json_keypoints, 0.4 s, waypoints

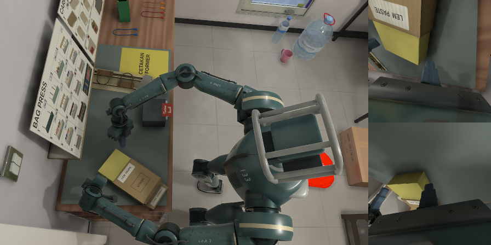R 575 -103 70, -9 45 -89, -54 -77 -33, 0. L 654 69 69, 13 -48 -87, 49 79 -36, 0. Base. Camera 409 281 1259, -8 -40 -91, -99 -8 12
{"right": {"points": [585.5, -156.3, 176.9, 580.2, -95.1, 73.3, 569.4, -110.5, 66.7]}, "left": {"points": [638.3, 126.0, 173.0, 659.0, 76.9, 65.0, 649.1, 61.0, 72.2]}, "base": [0.0, 0.0, 0.000]}

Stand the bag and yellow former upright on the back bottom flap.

{"right": {"points": [592.9, -157.0, 174.2, 583.5, -95.3, 71.2, 572.6, -110.8, 64.9]}, "left": {"points": [642.0, 114.6, 173.3, 662.6, 68.3, 64.1, 651.7, 52.8, 70.5]}, "base": [0.2, 0.0, 0.000]}
